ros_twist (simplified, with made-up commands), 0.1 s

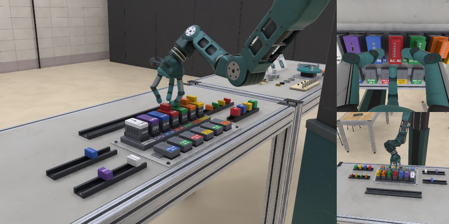R 549 210 926, 11 8 -99, 8 -99 -7, 40, tips 0 -29 152, 24 14 152, -24 14 152. Base. Camera -532 512 1245, 91 -26 -31, -27 -96 2

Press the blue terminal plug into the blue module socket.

twist: {linear: {x: -0.115, y: 0.159, z: 0.009}, angular: {x: 0.00, y: -0.06, z: 0.00}}
gripper: {position: 0.036}
thumb: {thumb_x: 0.000, thumb_y: 0.020, thumb_z: 0.000}
index: {index_x: -0.017, index_y: -0.018, index_z: 0.002}
middle: {middle_x: 0.017, middle_y: -0.009, middle_z: -0.001}
cmd_vel: {linear: {x: 0.000, y: 0.000}, angular: {z: 0.00}}
